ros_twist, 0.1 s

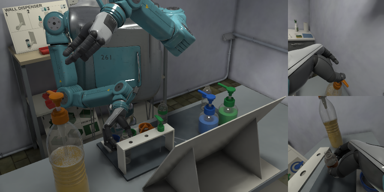R 511 19 76, 73 41 -54, 49 -87 0, 32, tips 15 22 124, 24 68 125, 6 69 125. L 666 -86 455, 22 -79 -57, -96 -26 0, 24, tips 15 -17 125, 16 -67 126, 6 -44 74. Base. Camera 1332 50 707, -88 4 -48, 6 100 -2

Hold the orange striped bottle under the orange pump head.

right_twist: {linear: {x: 0.000, y: 0.000, z: 0.000}, angular: {x: 0.00, y: 0.00, z: 0.00}}
right_gripper: {position: 0.017}
right_thumb: {thumb_x: 0.000, thumb_y: 0.000, thumb_z: 0.000}
right_index: {index_x: 0.000, index_y: 0.000, index_z: 0.000}
right_middle: {middle_x: 0.000, middle_y: 0.000, middle_z: 0.000}
left_twist: {linear: {x: 0.000, y: 0.000, z: 0.000}, angular: {x: 0.00, y: 0.00, z: 0.00}}
left_gripper: {position: 0.017}
left_thumb: {thumb_x: 0.008, thumb_y: -0.016, thumb_z: 0.000}
left_index: {index_x: 0.008, index_y: 0.014, index_z: 0.000}
left_middle: {middle_x: 0.000, middle_y: 0.000, middle_z: 0.000}
cmd_vel: {linear: {x: 0.000, y: 0.000}, angular: {z: 0.00}}
